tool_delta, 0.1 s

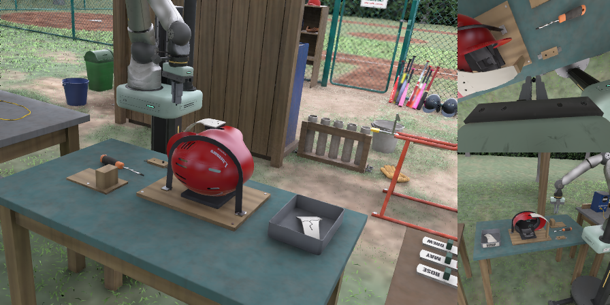R -150 384 1435, 0 100 0, -72 0 70, 8. Base. Camera 656, 3 37 93, 100 -8 0

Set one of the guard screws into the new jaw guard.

R492452482501500462492 B500500500
